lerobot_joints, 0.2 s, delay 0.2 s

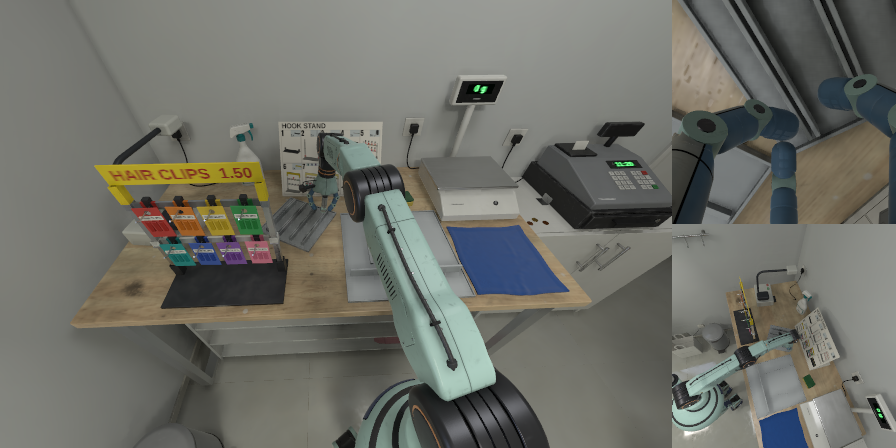R joints 16 62 40 11 76 9, 657 -151 60, -1 16 -99, 88 -46 -8, 28, tips 0 1 136, 28 16 146, -28 16 147. Torso joints 303. Base. Camera 40 168 678, 60 -37 -71, -52 -85 0
{"j1.pos": 15.9, "j2.pos": 62.3, "j3.pos": 39.5, "j4.pos": 10.6, "j5.pos": 75.9, "j6.pos": 9.0, "grip.pos": 20, "thumb_x.pos": 0.0, "thumb_y.pos": 1.3, "thumb_z.pos": 136.4, "index_x.pos": 27.8, "index_y.pos": 16.0, "index_z.pos": 146.2, "middle_x.pos": -28.1, "middle_y.pos": 16.2, "middle_z.pos": 146.6, "t1.pos": 302.5, "forward.pos": 0.0, "left.pos": 0.0, "turn_left.pos": 0.0}

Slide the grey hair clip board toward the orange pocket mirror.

{"j1.pos": 15.9, "j2.pos": 62.3, "j3.pos": 39.5, "j4.pos": 10.6, "j5.pos": 75.9, "j6.pos": 9.0, "grip.pos": 26, "thumb_x.pos": 0.0, "thumb_y.pos": -16.2, "thumb_z.pos": 139.0, "index_x.pos": 27.5, "index_y.pos": 15.7, "index_z.pos": 146.1, "middle_x.pos": -27.9, "middle_y.pos": 15.9, "middle_z.pos": 146.6, "t1.pos": 302.6, "forward.pos": 0.0, "left.pos": 0.0, "turn_left.pos": 0.0}
